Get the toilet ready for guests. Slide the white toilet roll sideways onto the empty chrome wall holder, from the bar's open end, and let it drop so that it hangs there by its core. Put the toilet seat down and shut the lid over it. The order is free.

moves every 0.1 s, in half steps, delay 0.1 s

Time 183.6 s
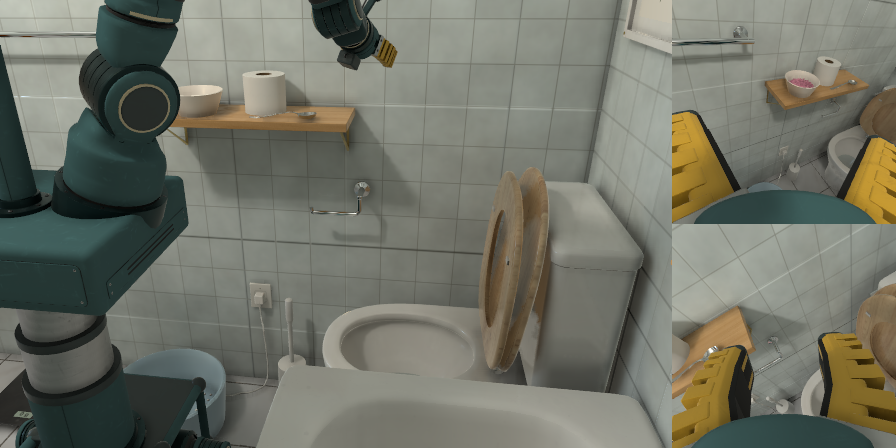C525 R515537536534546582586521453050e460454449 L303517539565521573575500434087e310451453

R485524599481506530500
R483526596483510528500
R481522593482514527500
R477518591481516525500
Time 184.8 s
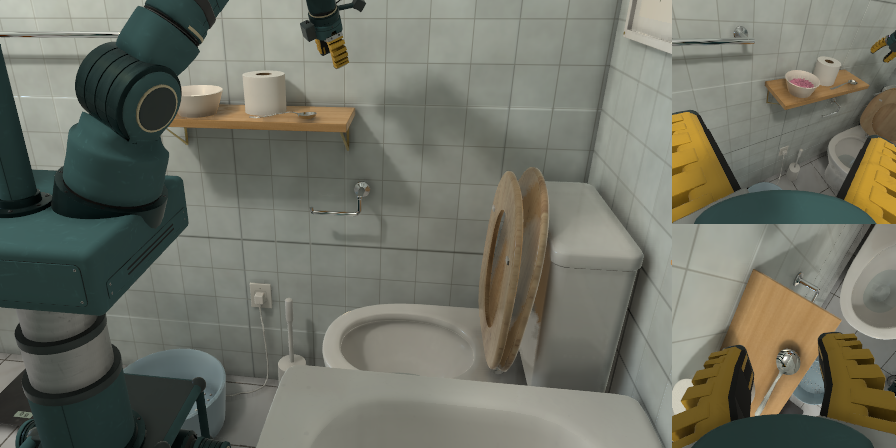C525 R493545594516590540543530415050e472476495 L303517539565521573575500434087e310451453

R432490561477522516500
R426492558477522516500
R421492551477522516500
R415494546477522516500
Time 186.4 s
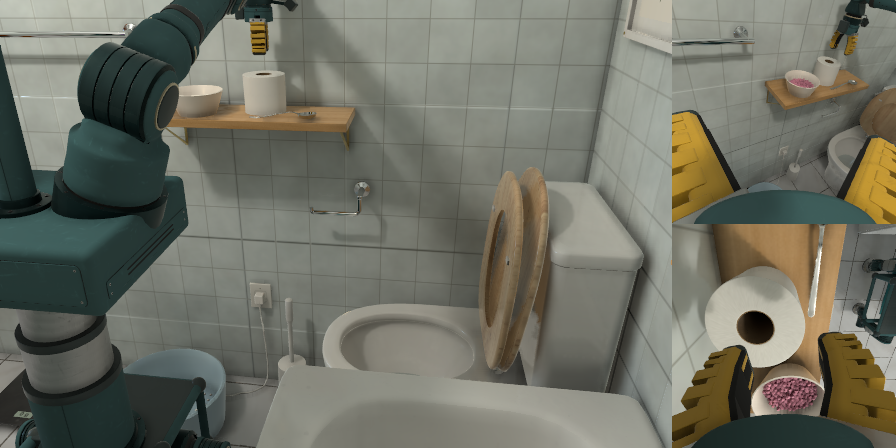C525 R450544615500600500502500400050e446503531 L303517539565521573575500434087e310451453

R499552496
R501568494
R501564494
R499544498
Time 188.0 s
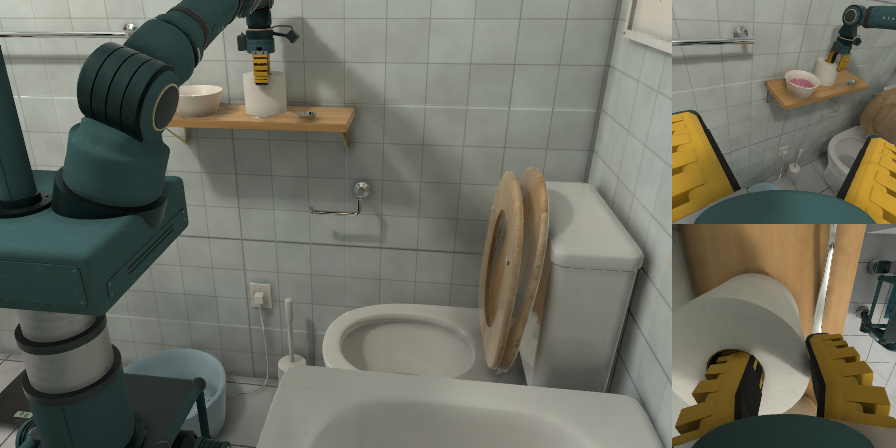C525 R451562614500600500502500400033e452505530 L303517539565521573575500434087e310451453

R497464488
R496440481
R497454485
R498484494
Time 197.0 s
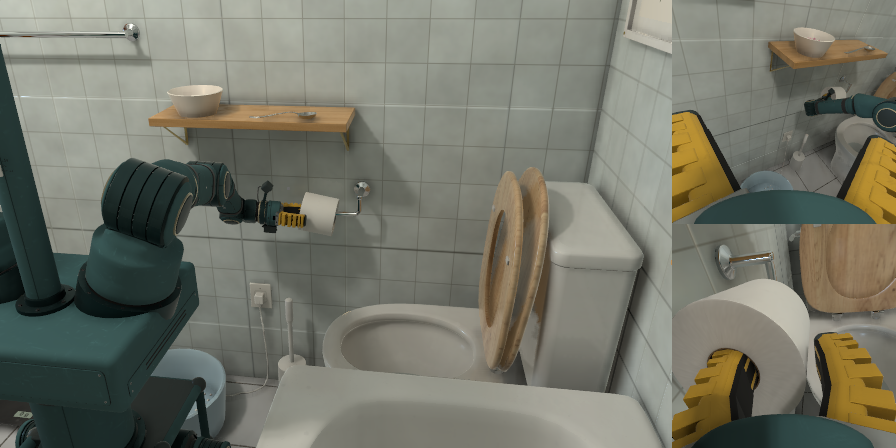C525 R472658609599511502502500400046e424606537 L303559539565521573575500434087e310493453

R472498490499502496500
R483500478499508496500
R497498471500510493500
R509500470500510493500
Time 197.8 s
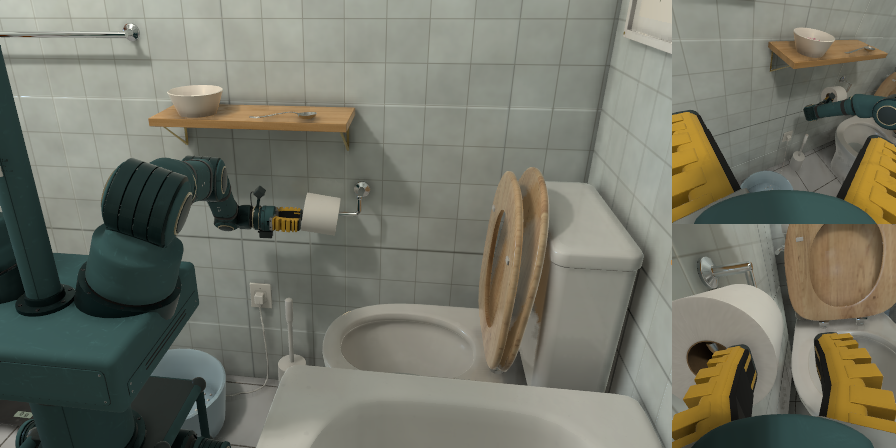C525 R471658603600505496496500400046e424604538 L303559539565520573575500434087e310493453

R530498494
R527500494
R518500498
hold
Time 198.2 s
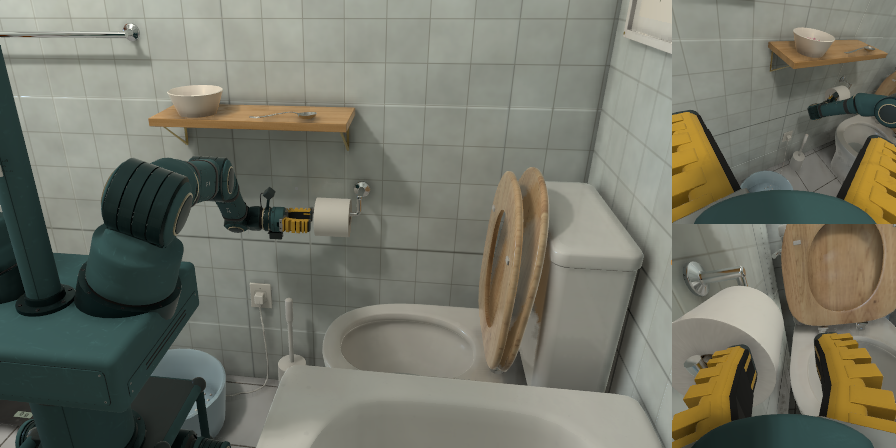C525 R477658601600504495495501400046e427603538 L303559539565521573575500434087e310493453

hold
hold
R478500479498502497500e480478506
R462498458497502495500e473454514
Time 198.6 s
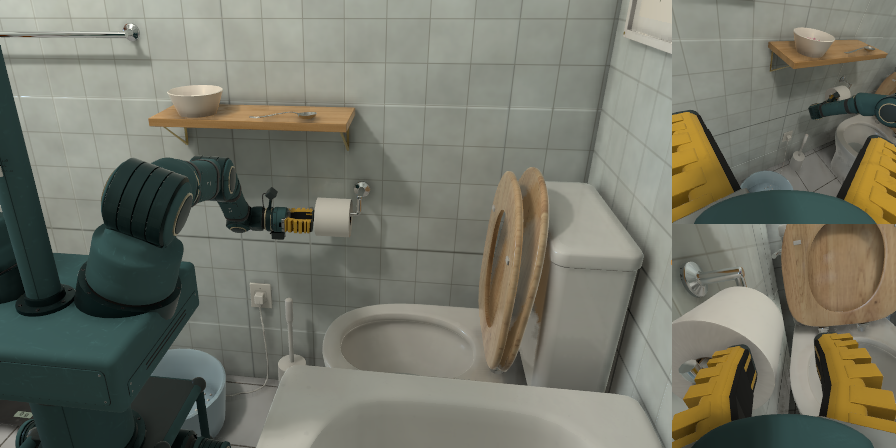C525 R478658601600504495495500400046e428603538 L303559539565521573575500434087e310493453

R482484452494500499500
R518474452489498505500
R542464440483496511500
R550458427480494516540
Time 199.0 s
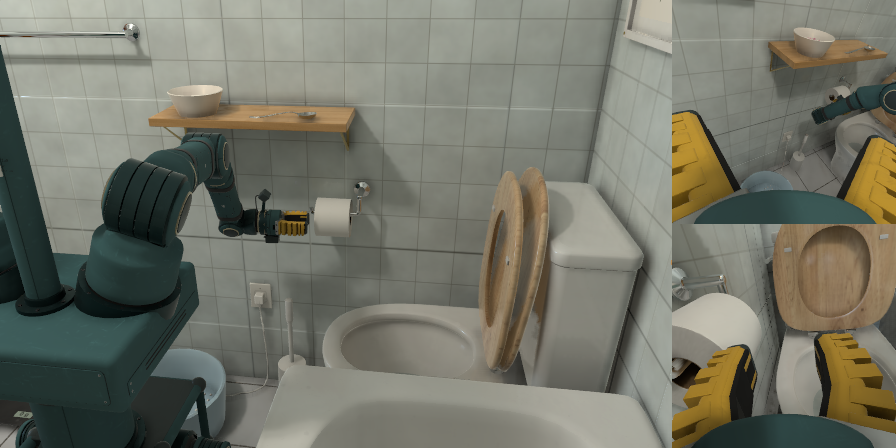C525 R476655592600503495495495400046e426588541 L304559539565520573575500433087e310493453

R556454423478494517540
R559454423478492517540
R563454426477490516537
R568456429477488516500
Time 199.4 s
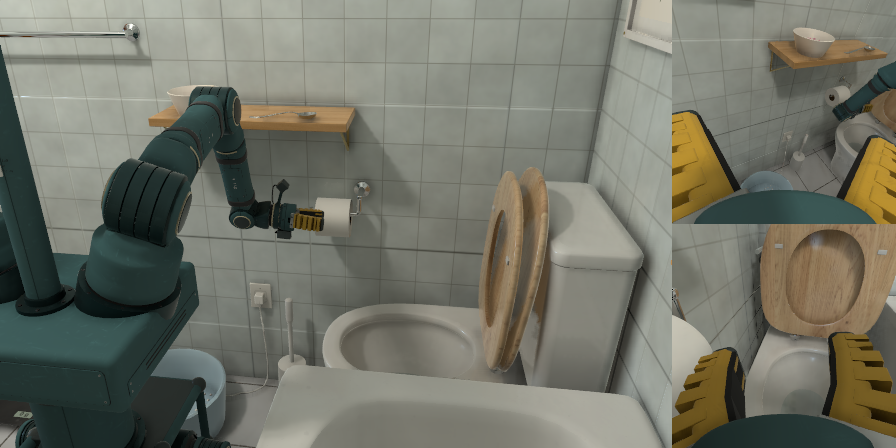C525 R488646576599514500503479402072e435563538 L303559539565520573575500434087e310493453

R573456433475486517500
R575458437475482517500
R577462443478480517500
R582464449478478517500
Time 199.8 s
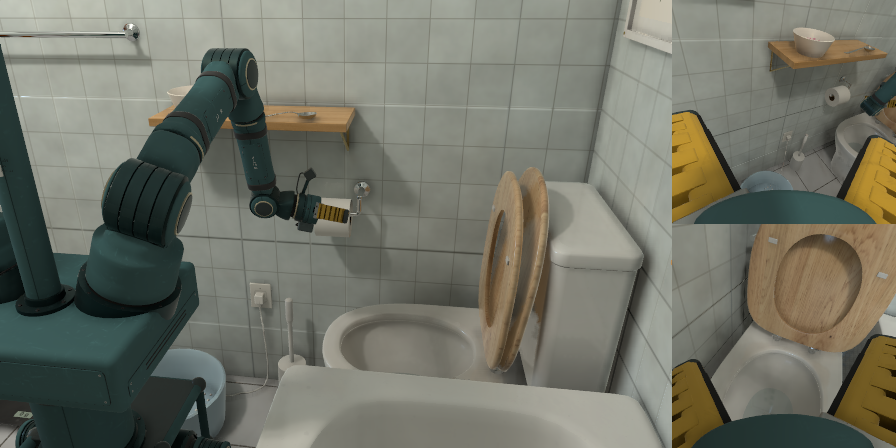C525 R503636561596527508518463409087e446544530 L303559539565520573575500433087e310493453

R588462452478476517500
R589462456481474518500
R588462459484474518500
R588464462485476520500
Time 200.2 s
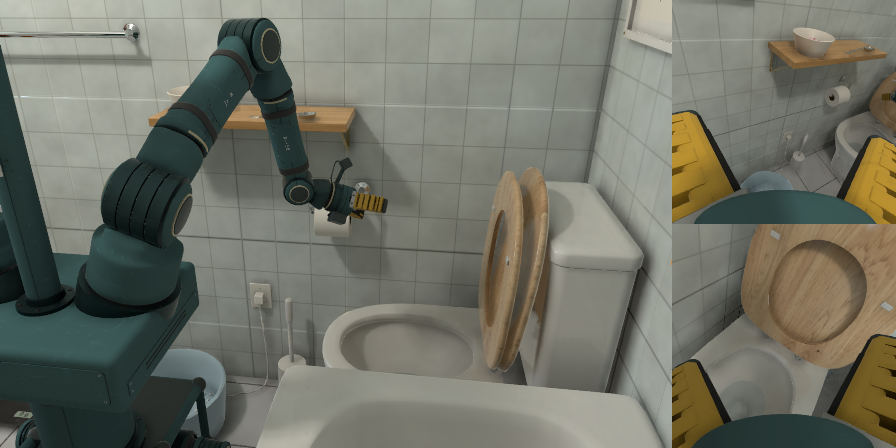C525 R522628551589541519539453421087e459530517 L303559539565520573575500433087e310493453

R587460460485478517500e543456427
R584456457487480516500e535462430
R585452454485482517500e532466433
R585452454484484516500e529474439
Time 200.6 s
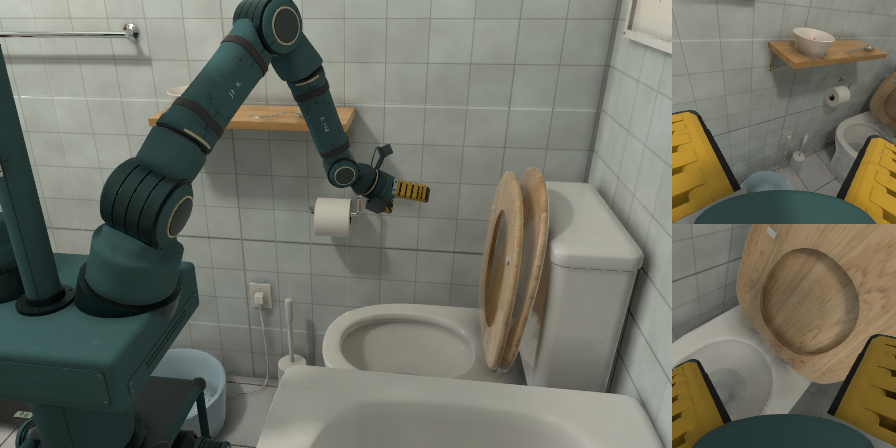C525 R541620542579555528557451435087e469520501 L303559539565520573575500433087e310493453

R582454457485486513500e522482451
R583452455486488512500e519490460
R583450455485490510500
R584450457484490508500
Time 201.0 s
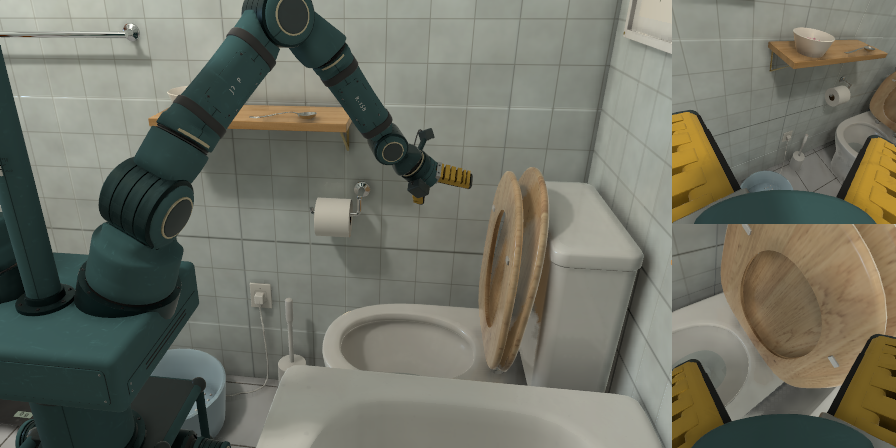C525 R559609532569566529569450447087e474516490 L303559539565520573575500434087e310493453

R585452461483490507500
R584454467483492504500
R574462477487494502500
R559470484490494500500
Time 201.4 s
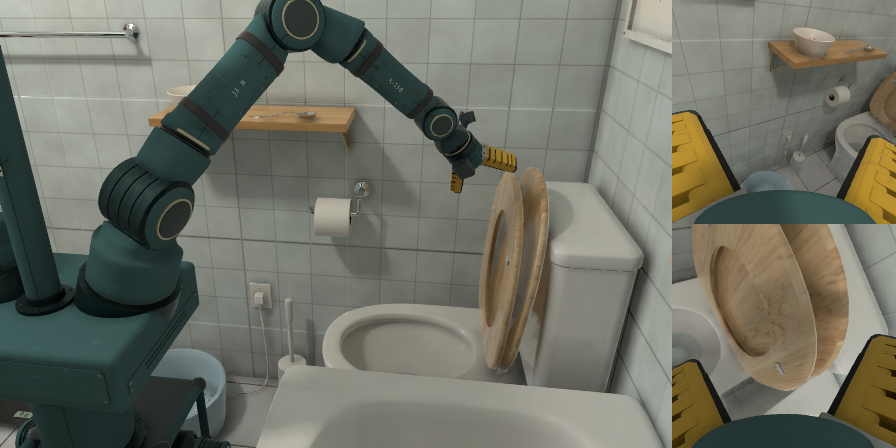C525 R578599524564573524575448459087e479519487 L303559539565520573575500434087e310493453

R530484491
hold
R498498501500500500500
hold
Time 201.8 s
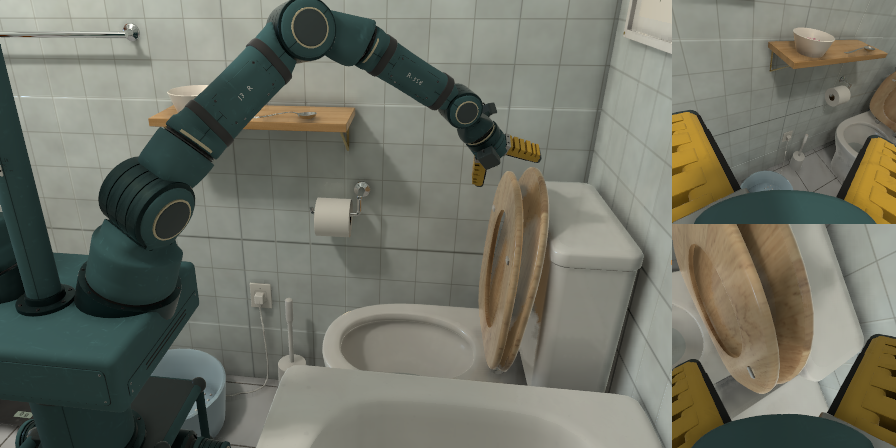C525 R586595521563574523576446463087e483522487 L303559539565521573575500434087e310493453

hold
R513518505
R530538511
R542556515
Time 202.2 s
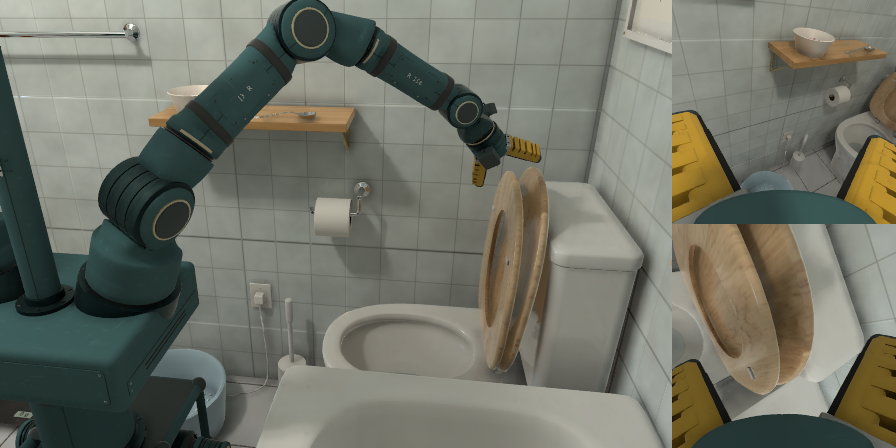C525 R587596522563574523576446463087e484523488 L303559539565520573575500434087e310493453

R548564518
R542556515
R534546511
R526534509
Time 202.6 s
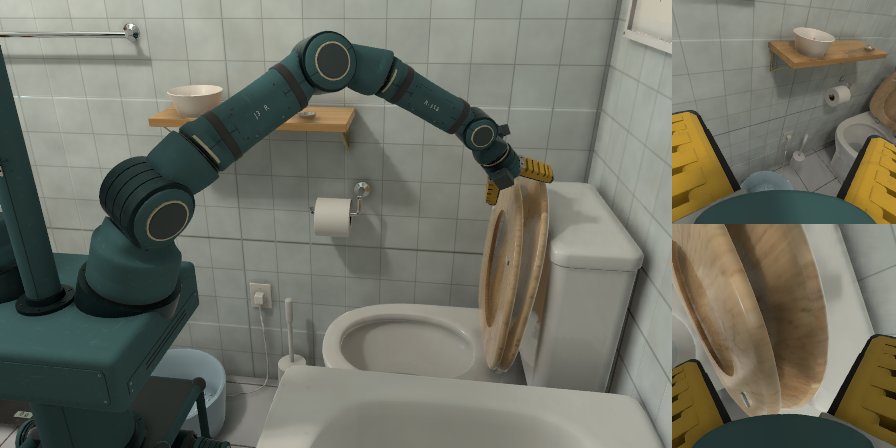C525 R596608525563574522576447464087e492537492 L303559539565521573575500434087e310493453

R519528506
R516522506
R512516504501500497460
R502510503502500499460
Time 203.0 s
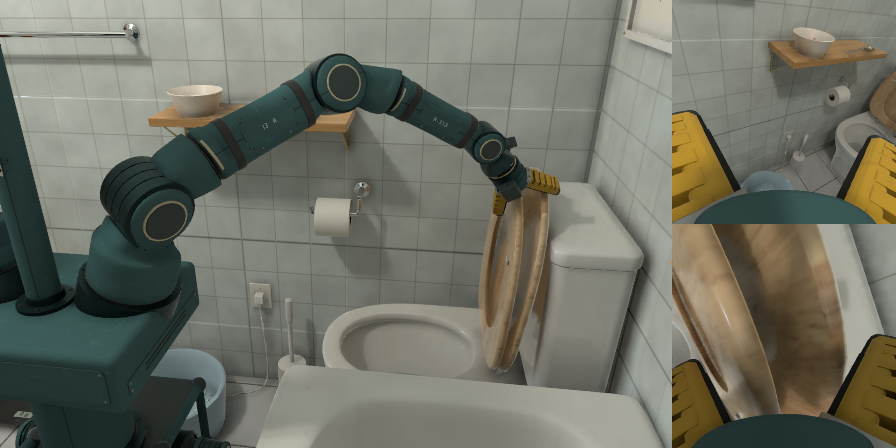C525 R601615527563574523576446463087e496546493 L303559539565521573575500434087e310493453

R495502503500500500460
R491498501500500500460
R491506504500500500460
R496506501
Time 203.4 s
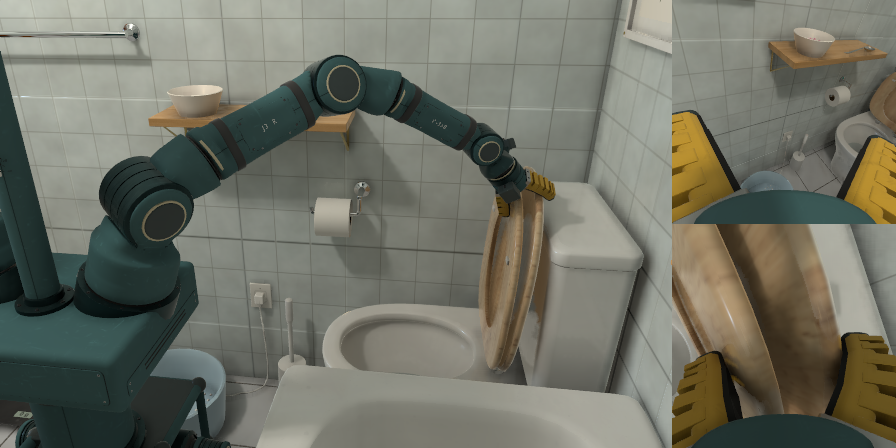C525 R600615528563574523576446463068e496545493 L303559539565520573575500434087e310493453

R497506499
hold
hold
hold
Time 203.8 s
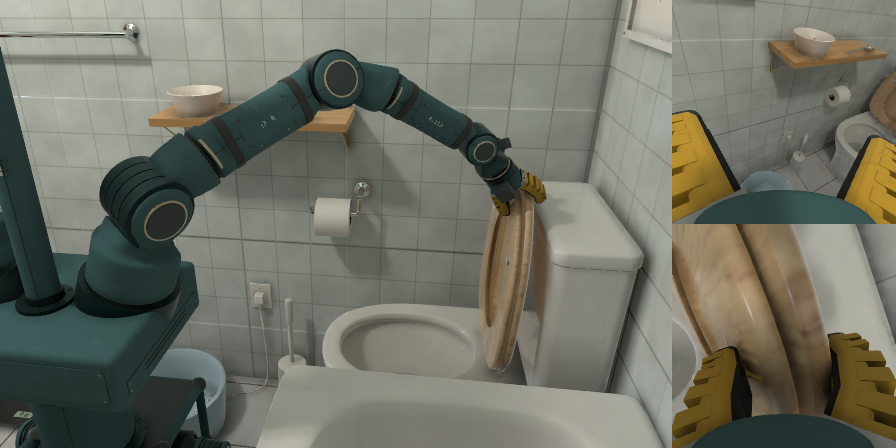C525 R598615528563574523576447463055e495543493 L303559539565520573575500434087e310493453

hold
hold
hold
hold
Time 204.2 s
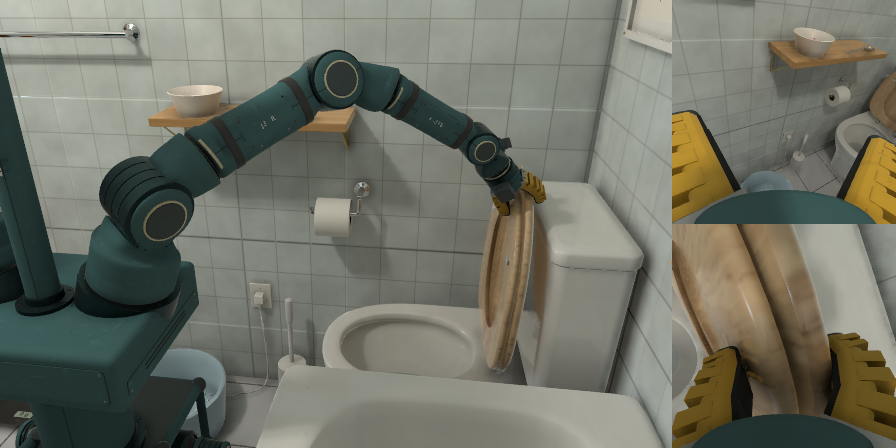C525 R598615528562575524577448463055e495543493 L303559539565520573575500434087e310493453

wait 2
R477502501499498498500
R448500506498496501500
R420504511499496498500
R405510514498494494500
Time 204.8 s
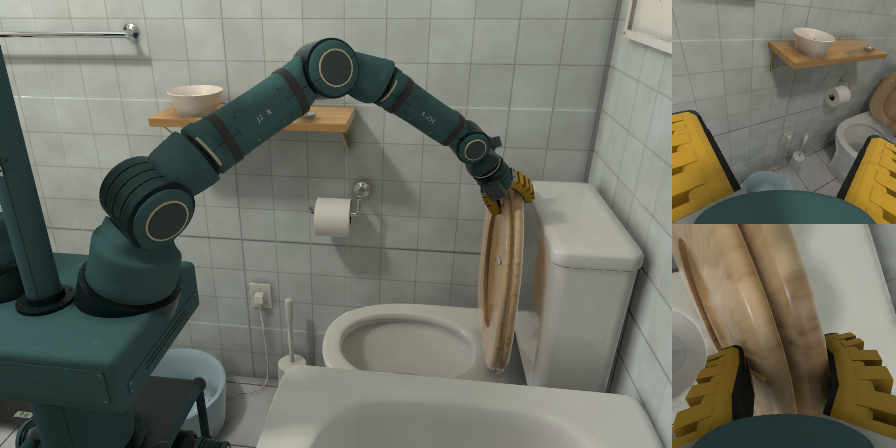C525 R590615529561575525578448465049e492538493 L303559539565520573575500434087e310493453

R399518515496492491500
R396524518495492489500
R398532516495494489500
R399538518495494489500e462478523
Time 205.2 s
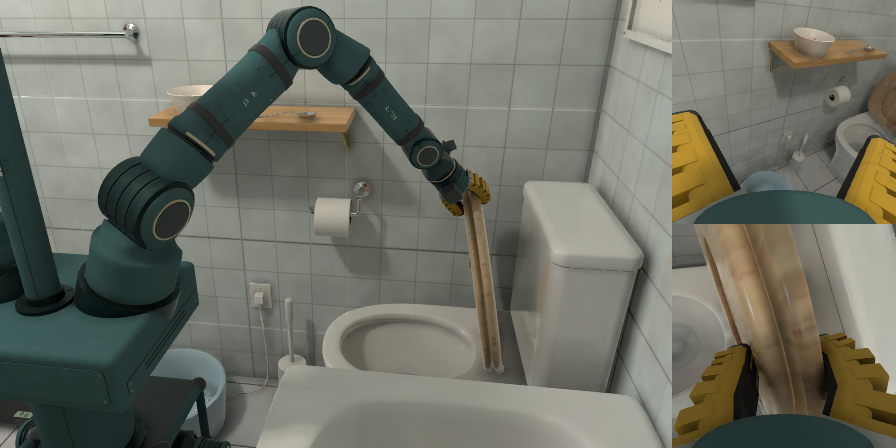C525 R568617533564572527577443471041e483525492 L303559539565520573575500434087e310493453

R400544517494492492500e464488529
R399550518494492492500
R401556519494492492500
R403560518493492490500
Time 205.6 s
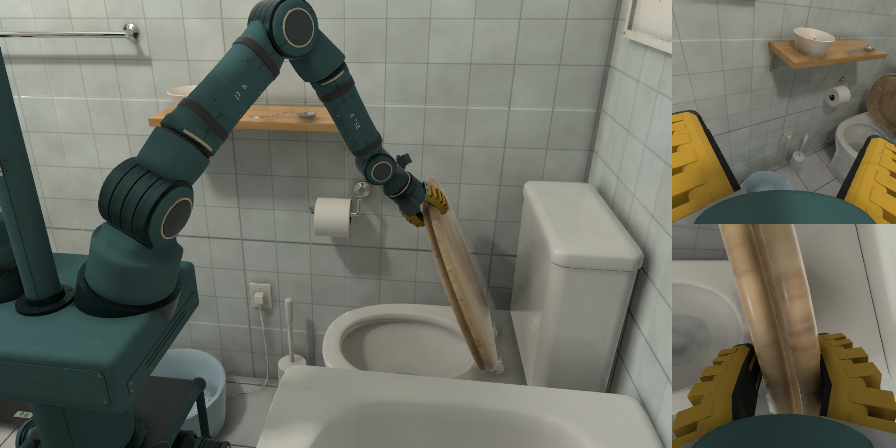C525 R547625536568568529573436476038e475522497 L303559539565520573575500434087e310493453

R408562517492492491500
R409566516493492493507
R414570515493494490500e468548567
R418574515493496486500
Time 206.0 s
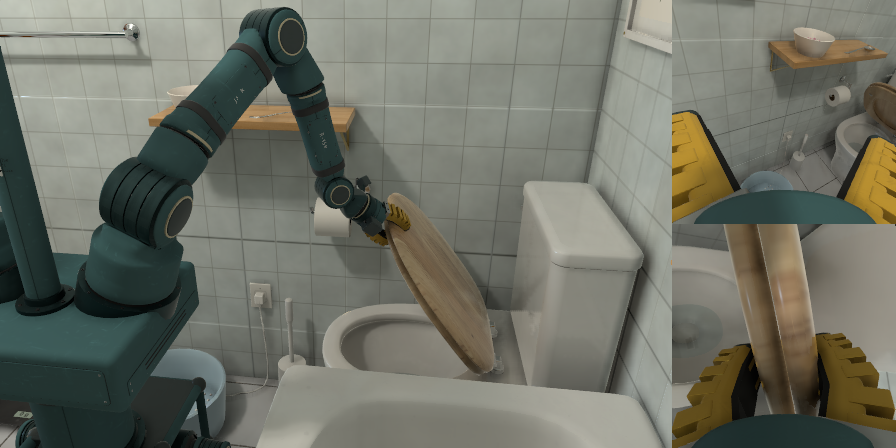C525 R528638539571564529570430484038e470526507 L303559539565521573575500434087e310493453

R424578516494496485500
R429582512493496483500
R433586512493496483500
R436588512495498482500
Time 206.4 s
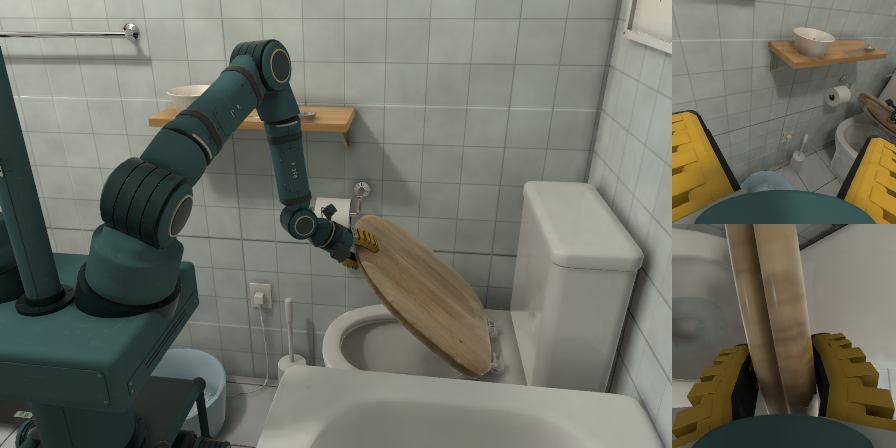C525 R512655542578556528561421489038e461542523 L303559539565521573575500434087e310493453

R442590511494498480500e440612560
R445594508494498480500
R452594508492498481500
R457596508492498481500
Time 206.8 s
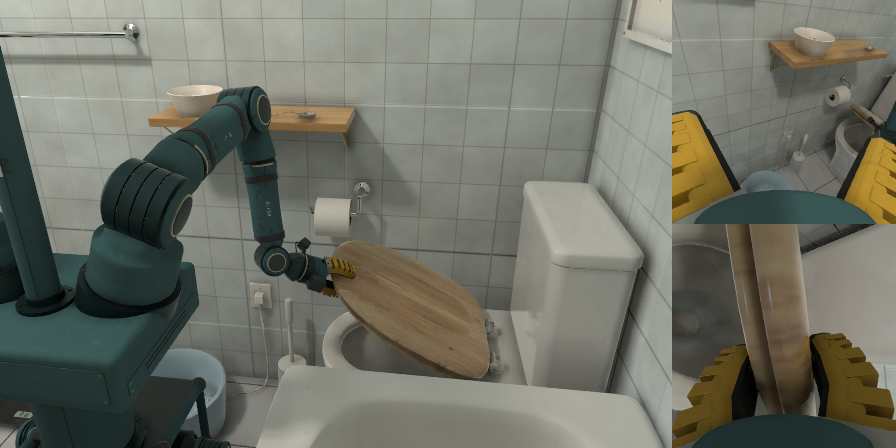C525 R499675544585545527549413494038e449566536 L303559539565521573575500434087e310493453

R463600506493498483500
R467600505493498483532
R478592503491498487500
R483586504487498492500
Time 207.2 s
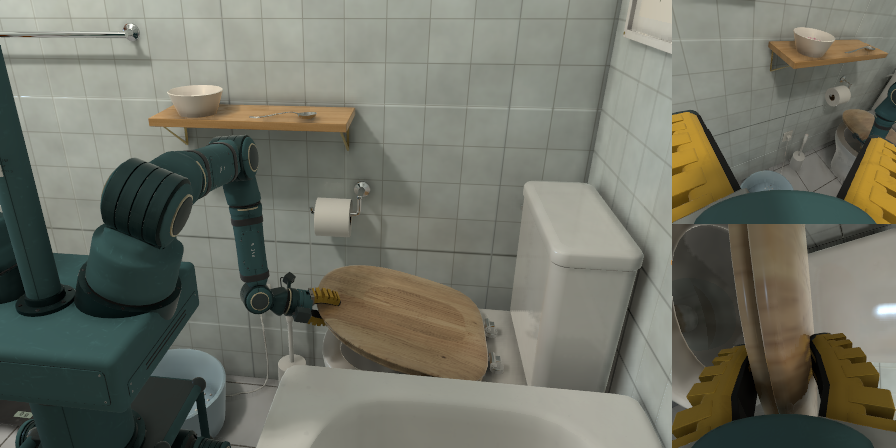C525 R492696545590535525536407500038e441592539 L303559539565521573575500434087e310493453

R492570503485498496500
R495560503489498498500
R498544504494498499500
R501526502498498501500
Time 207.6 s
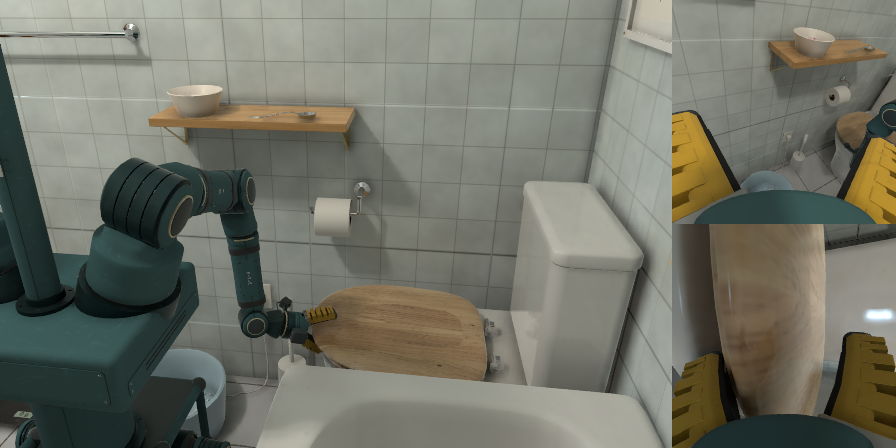C525 R490712546591533523532406508072e439610535 L303559539565521573575500434087e310493453

R501510502
R503500501500500500507
R503496501
R503494501
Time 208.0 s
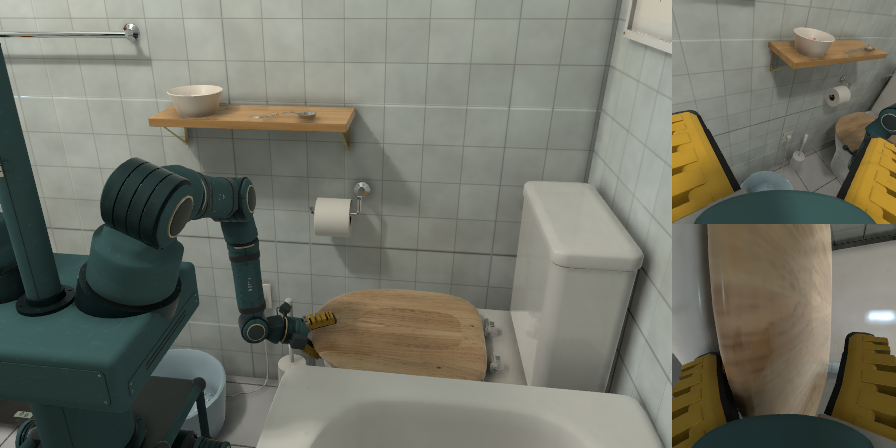C525 R490715546591534523533406508074e439614533 L303559539565521573575500434087e310493453

hold
hold
hold
hold
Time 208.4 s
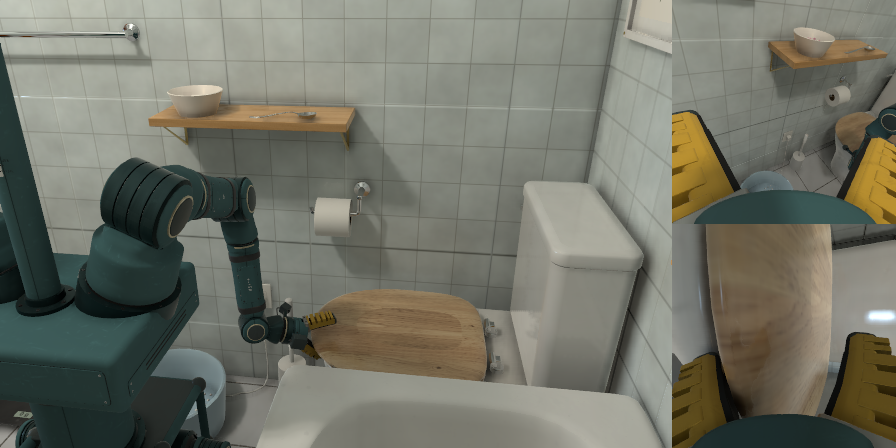C525 R489715546591534523533406508075e439614533 L304559539565521573575500434087e310493453

R494494499
R485494496
R468492493
R453486488500500500514e468486510
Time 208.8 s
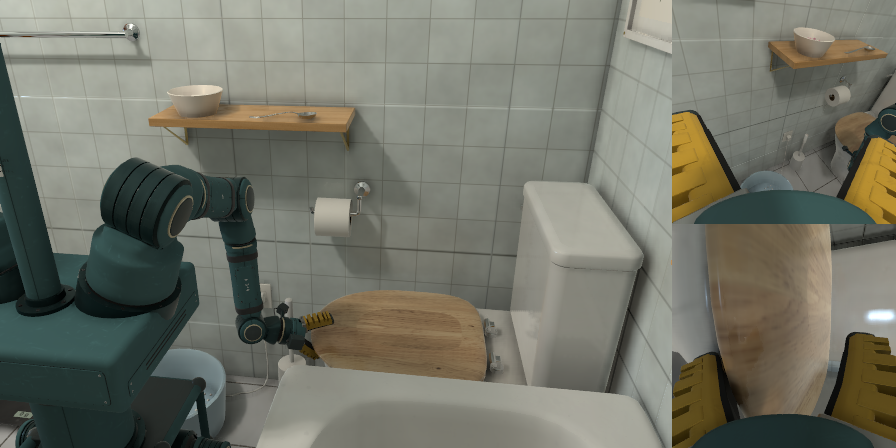C525 R487714545591534523533406508073e438614534 L303559539565521573575500434087e310493453

R438478484
R430464482
R439436486
R454416490
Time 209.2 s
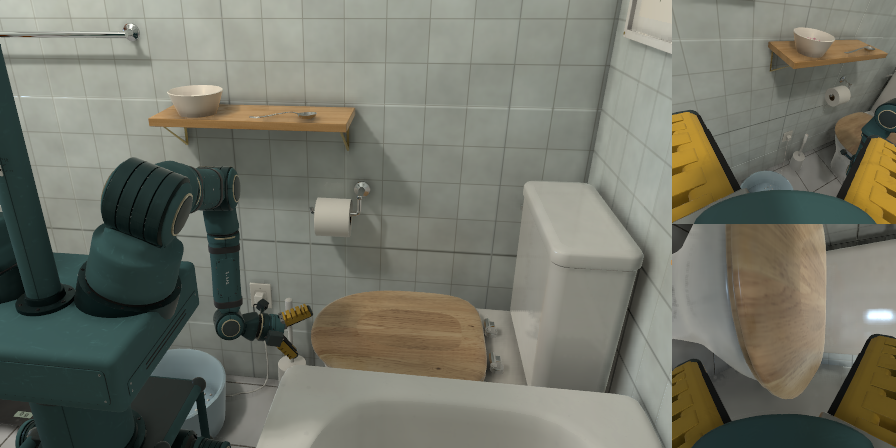C525 R472705541591534524533406508087e429605538 L303559539565521573575500434087e310493453

R467416494
R477436494
R488464496
hold
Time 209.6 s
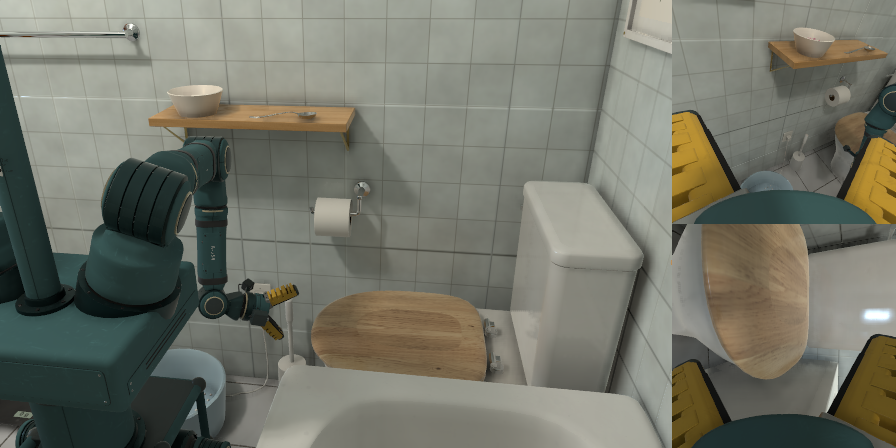C525 R467692540591534524533406508087e426593540 L303559539565520573575500434087e310493453

hold
hold
hold
hold
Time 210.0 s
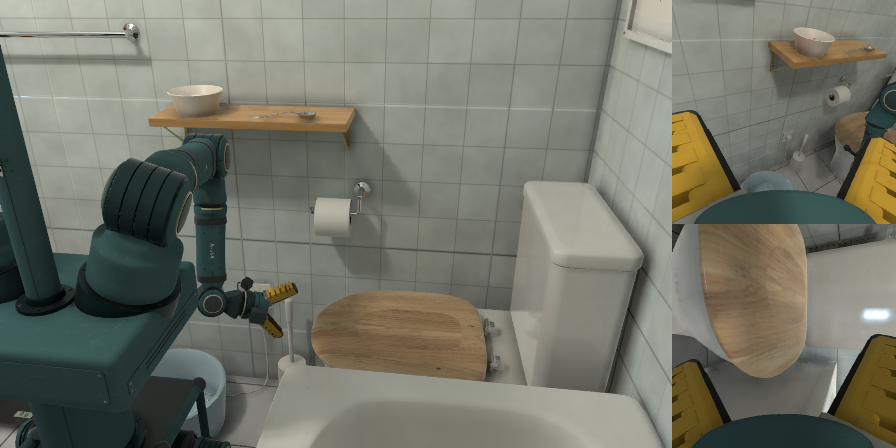C525 R467691540591534524533406508087e426591540 L303559539565521573575500434087e310493453

hold
hold
hold
hold
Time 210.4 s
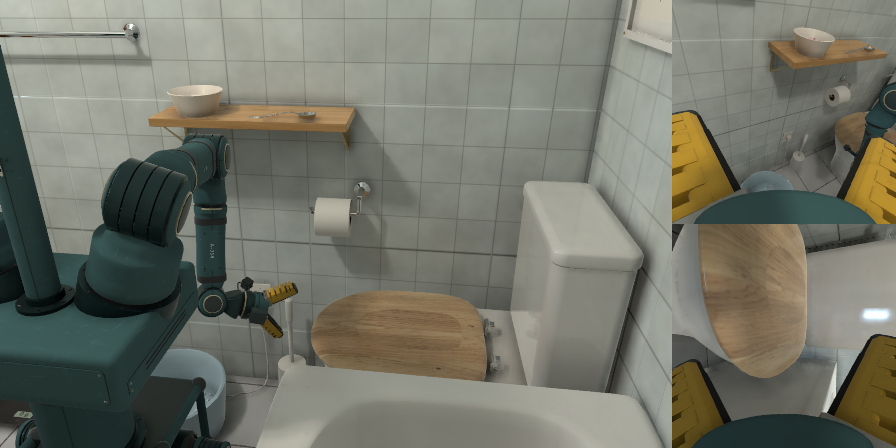C525 R467691540591534523533406508087e426591540 L303559539565521573575500434087e310493453

hold
hold
hold
hold
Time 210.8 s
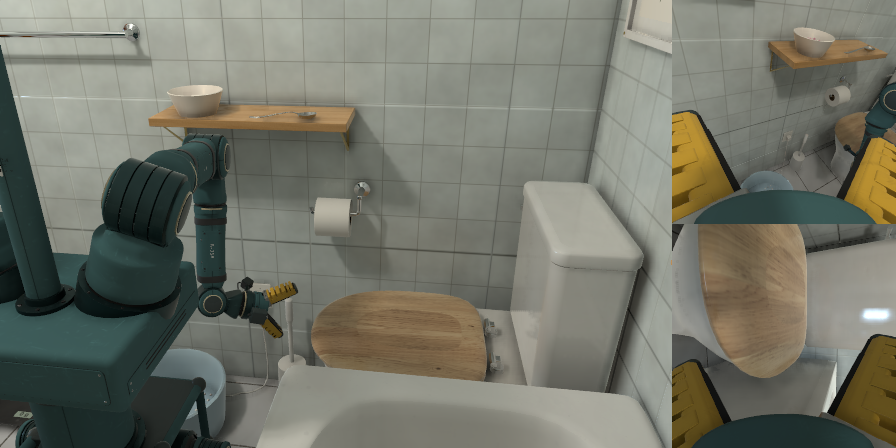C525 R467692540591534523533406508087e426591540 L303559539565521573575500434087e310493453

done
